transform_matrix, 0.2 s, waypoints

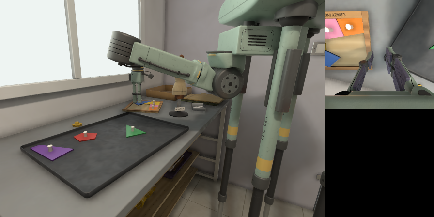R 574 -324 93, 0 -1 -100, 12 99 -1, 33. Base. Camera 443 665 319, -1 -96 -27, -100 0 2
matrix: -0.992 0.123 0.000 0.574 0.123 0.992 -0.007 -0.324 -0.001 -0.007 -1.000 0.093; gripper: 0.033
base: 0.000 0.000 0.000

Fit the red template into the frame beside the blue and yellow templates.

matrix: -0.993 0.121 0.000 0.599 0.121 0.993 0.000 -0.278 0.000 0.000 -1.000 0.094
base: -0.001 -0.001 0.001
